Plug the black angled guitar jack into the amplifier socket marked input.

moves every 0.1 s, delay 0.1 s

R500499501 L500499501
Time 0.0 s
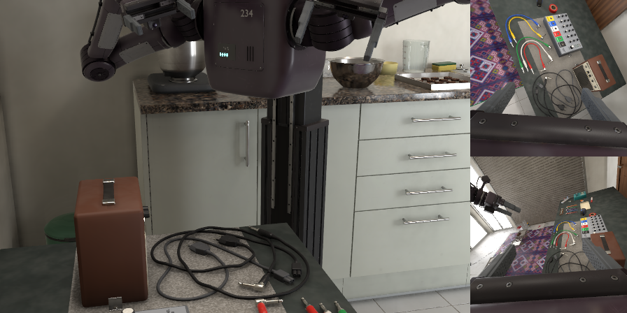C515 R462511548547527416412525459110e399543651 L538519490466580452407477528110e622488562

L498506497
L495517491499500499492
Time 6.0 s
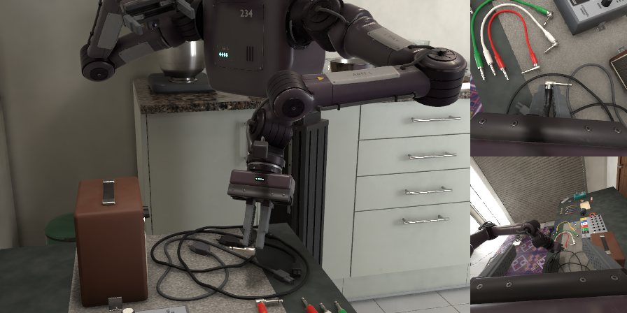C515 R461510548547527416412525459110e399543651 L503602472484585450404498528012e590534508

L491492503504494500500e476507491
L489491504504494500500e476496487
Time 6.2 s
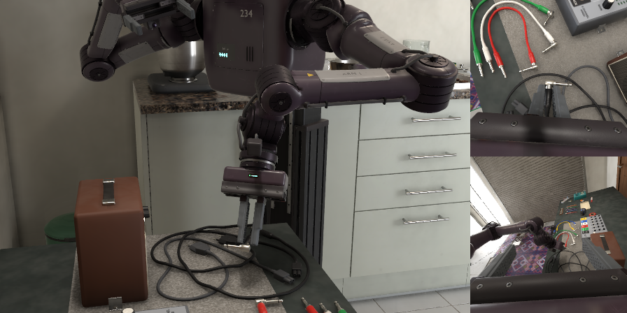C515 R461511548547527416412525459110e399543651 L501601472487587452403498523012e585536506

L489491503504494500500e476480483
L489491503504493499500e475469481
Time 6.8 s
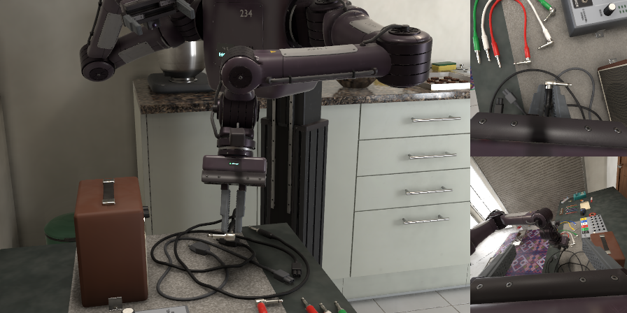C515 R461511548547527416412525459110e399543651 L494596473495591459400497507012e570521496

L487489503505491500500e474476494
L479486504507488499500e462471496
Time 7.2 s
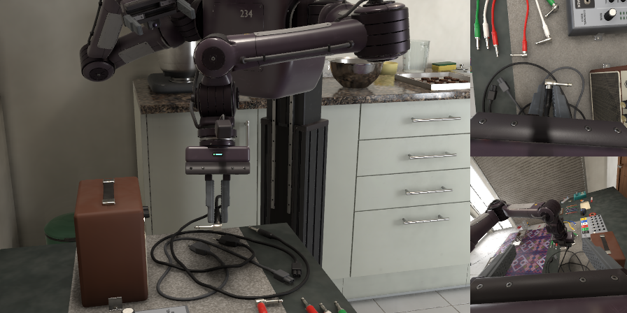C515 R462510548547527416412525459110e399543651 L487591474501595467400498492012e557510494

L466491498504493499500e457479506
L475497497501498500500e469487506
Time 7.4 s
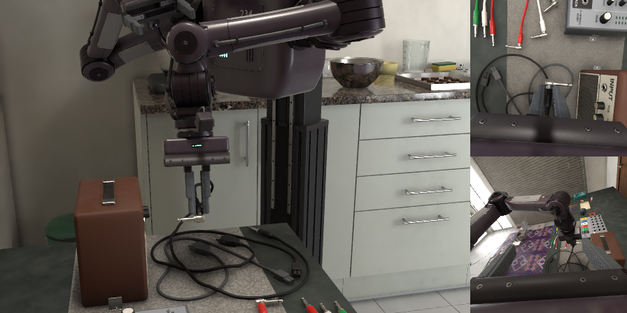C515 R461511548547527416412525459110e399543651 L479587474505596474402500481012e546502494

L484498498e479492505
L493499499
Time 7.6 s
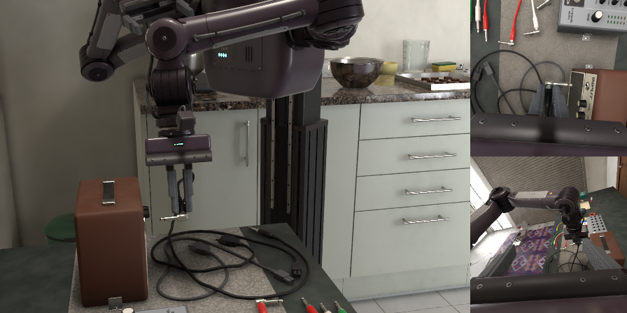C515 R461511548547527416412525459110e399543651 L473587473506597475402501479012e539499496

L499499500
hold
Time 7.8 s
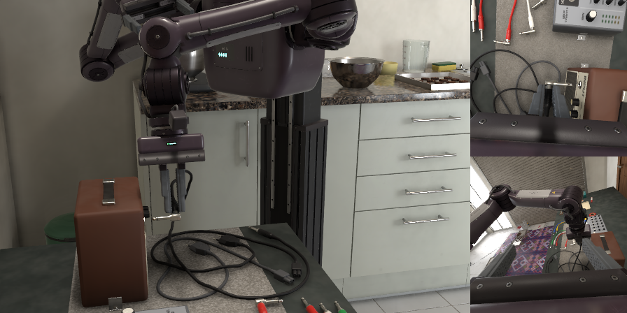C515 R461510548547527416412525459110e399542651 L471586473506597475402501479012e537498496

hold
hold
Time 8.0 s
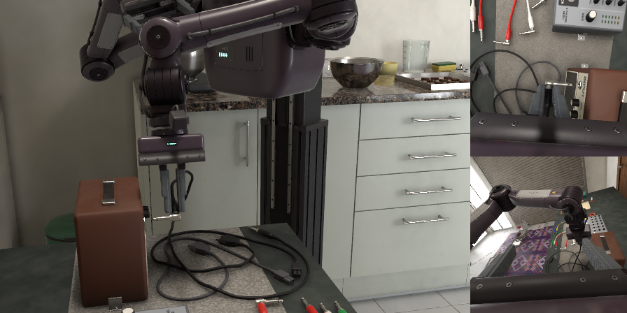C515 R461510548547527416412525459110e399542651 L471586473506597475402500479012e537498496

hold
hold
L502500500
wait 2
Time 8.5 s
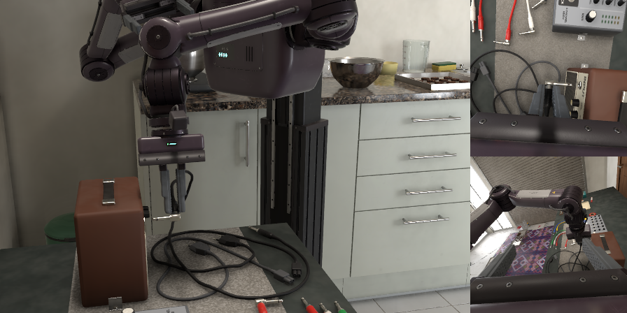C515 R461510548547527416412525459110e399543651 L471587473506597475402500479012e537498496

hold
L500499501
L499500501
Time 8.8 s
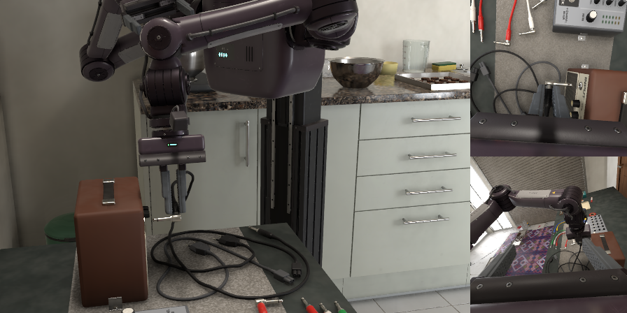C515 R461510548547527416412525459110e399543651 L471587473506597475402501479012e537498496

L497500501500500501500
L495501501e493497502
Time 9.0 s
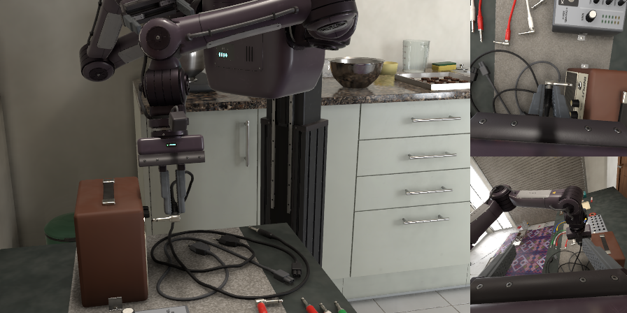C515 R461510548547527416412525459110e399543651 L470587473506597475402500479012e536498496

L495501500e491496503
L495499500e492496503
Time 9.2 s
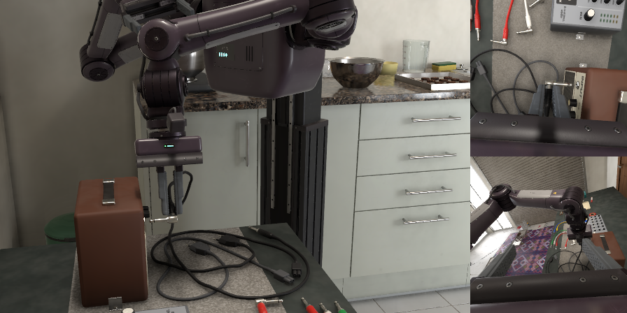C515 R461510548547527416412525459110e399542651 L469587472505597475402500479012e536498496

L495499500e493499502
L495499499499500501500e492499502
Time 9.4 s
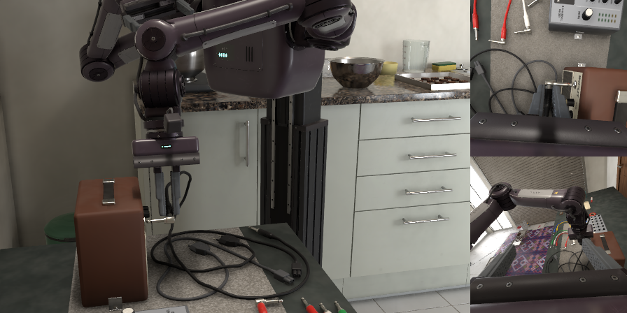C515 R461510548547527416412525459110e399543651 L468587472505597475402500479012e534497497

L496500500e492497503
L495499500e491497503
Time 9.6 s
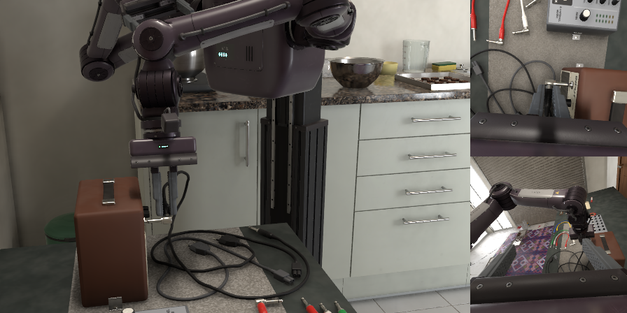C515 R461510548547527416412525459110e399542651 L467587472505596474402499479012e533496497

L494499500e491498503
L494499500500500501500e493500502
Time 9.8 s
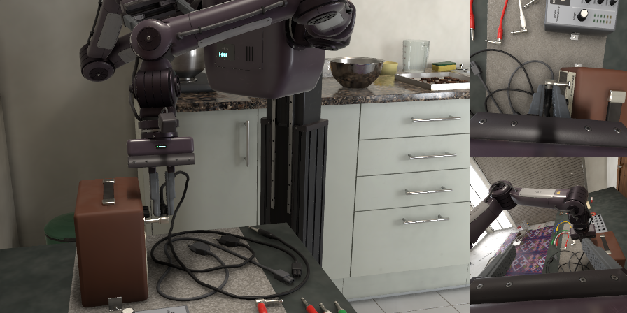C515 R461510548547527416412525459110e399543651 L466587472505597474402499479012e532495498

L494499500e494500502
L493499500500501502500e494499502
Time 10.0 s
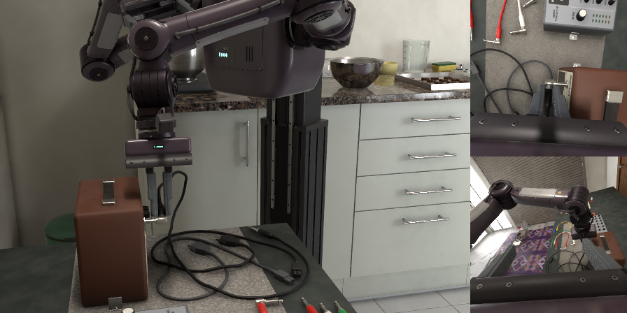C515 R462510548547527416412525459110e399543651 L465587472505597474402499479012e530495498

L493499499e495499502
hold
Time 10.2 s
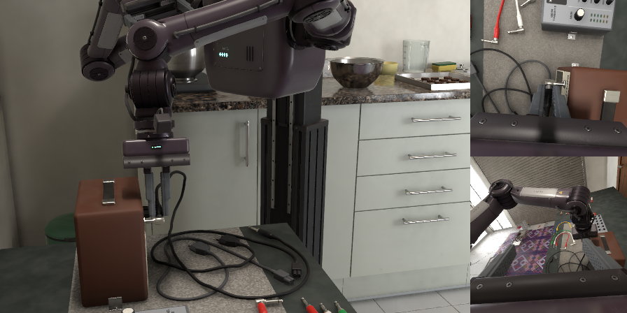C515 R462510548547527416412525459110e399542651 L464587471504597474402499479012e529495499

hold
hold
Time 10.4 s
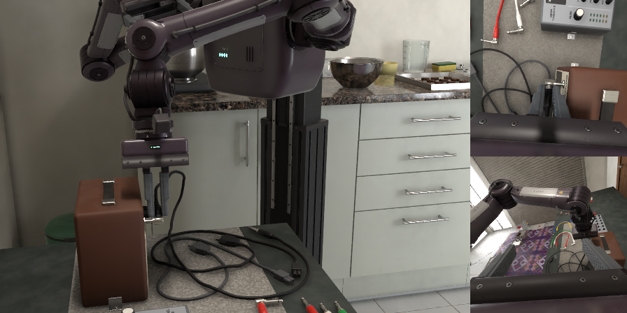C515 R462510548547527416412525459110e399543651 L464587471504597474402499479012e529494499

L500499501500500501500
L501499501500500500510
L501499501500500500504
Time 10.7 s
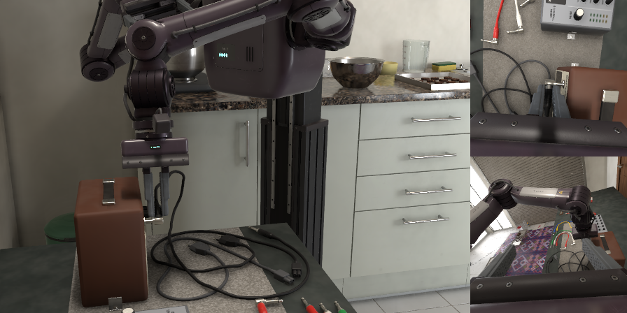C515 R461510548547527416412525459110e399543651 L464587471504597474402499479012e529494499

hold
hold
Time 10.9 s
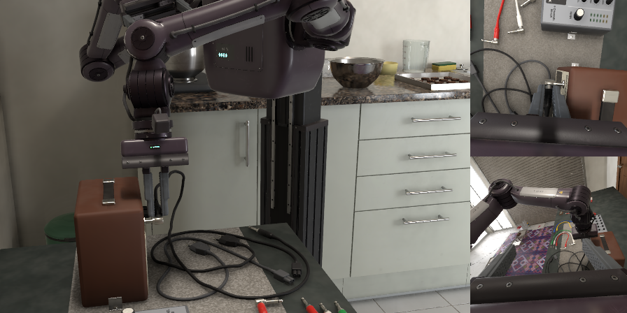C515 R461511548547527416412525459110e399543651 L464587471505597474402499479013e529494499

L502498501
L502494503
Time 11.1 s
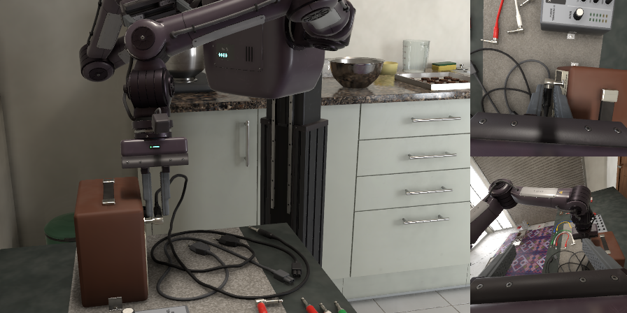C515 R461510548547527416412525459110e399543651 L463587471504597474402499479016e529494499

L503488504499500500500
L503485504494500499500e495487505
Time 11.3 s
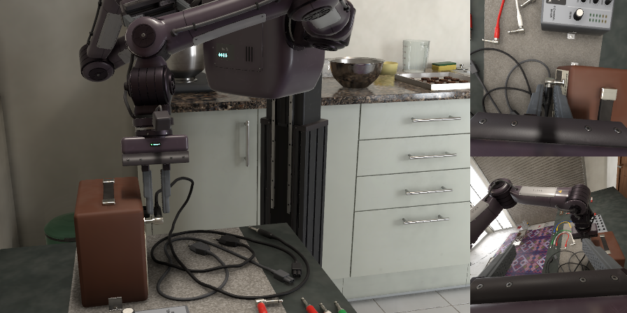C515 R461510548547527416412525459110e399543651 L464586472504597474402499479016e529494499

L503485502490500497500e488481510
L502489502493500497500
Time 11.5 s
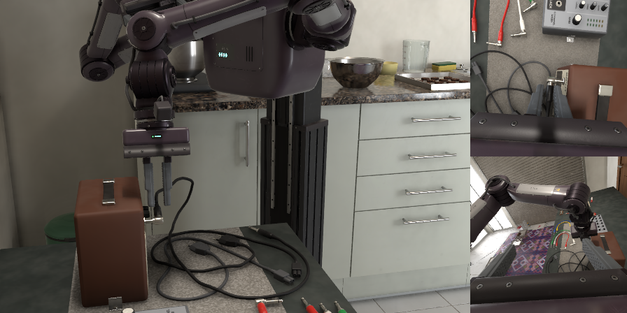C515 R462510548547527416412525459110e399542651 L464582472505595469402499479016e530491500

hold
hold
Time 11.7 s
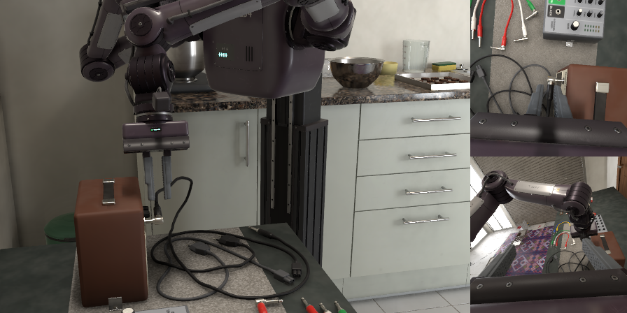C515 R461510549547526416412525459110e399543651 L464581473507593465402500479016e527488502

L501500499500500500484
hold
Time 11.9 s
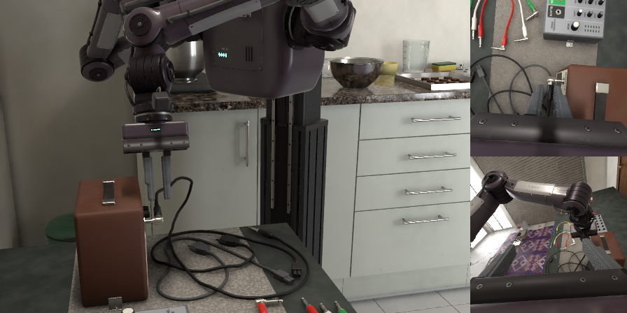C515 R461510548547527416412525459110e399543651 L464581473508593465402500479016e527488502

hold
hold
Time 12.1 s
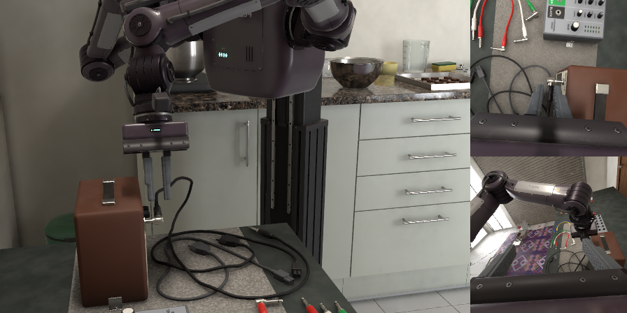C515 R461510548547527416412525459110e399543651 L464581472508593465402500479016e527488502

hold
hold
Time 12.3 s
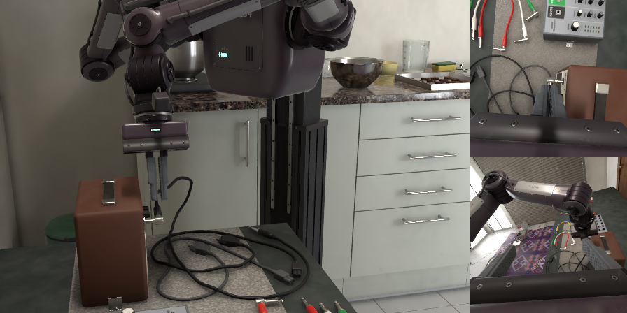C515 R461510548547527416412525459110e399543651 L464581472508593465402500479000e527488502

hold
hold
L500507505
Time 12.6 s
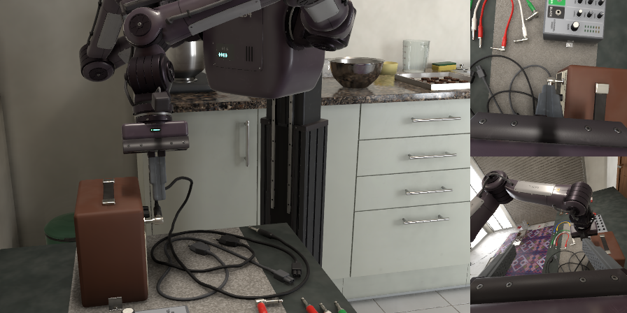C515 R461510548547527416412525459110e399543651 L464581472508593465402500479000e527488502

L499513508
L500515505
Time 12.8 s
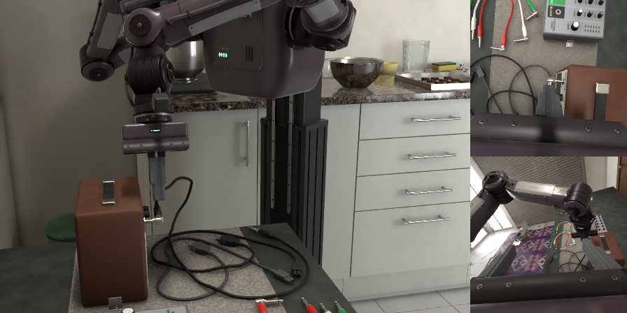C515 R461510548547527416412525459110e399543651 L464582473508593465402500479000e527488502

L501514502
L501513501
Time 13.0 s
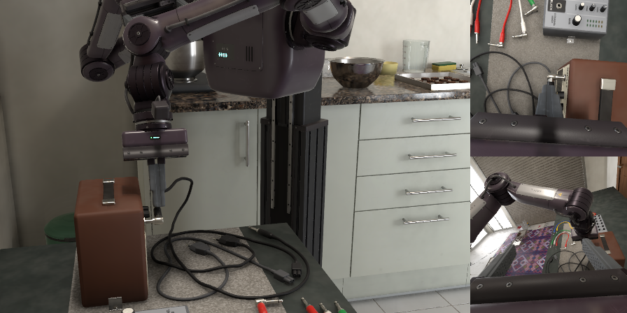C515 R461510548547527416412525459110e399543651 L464585474508593465402500479000e526490501

L501511501
L501509500
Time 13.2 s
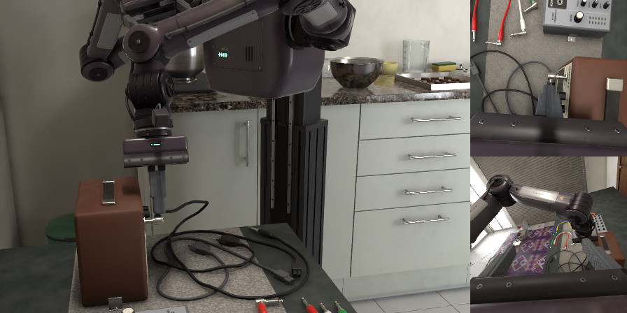C515 R461510548547527416412525459110e399543651 L464588474508593465402500479000e525492501

L501508500
L502505501
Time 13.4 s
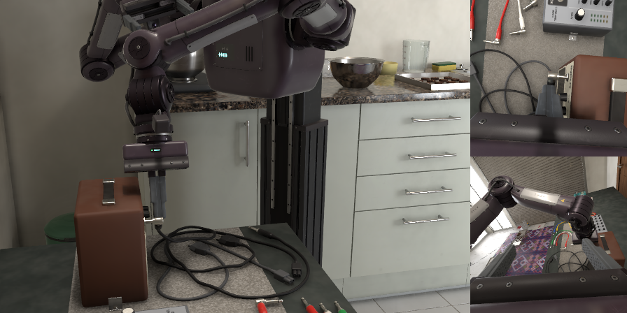C515 R461510548547527416412525459110e399543651 L464591474508593465402500479000e525493501

L503502501
L506500502
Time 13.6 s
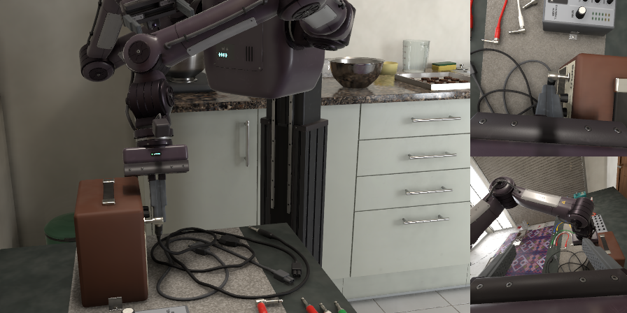C515 R461510548547527416412525459110e399543651 L464592474508593465402500479000e524493501

L510498503
L511497502
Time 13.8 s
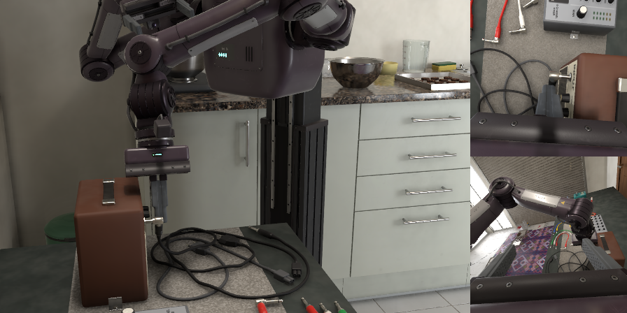C515 R461510548547527416412525459110e399543651 L465592475508593465402500479000e525493501

L511496500
L509496493
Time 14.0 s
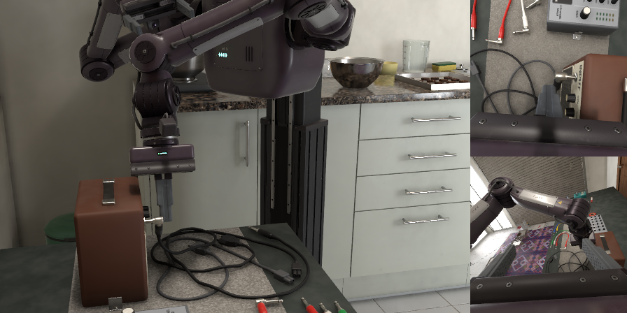C515 R461510548547527416412525459110e399543651 L467592475507593465402500479000e527493500

L506497487
L504498486
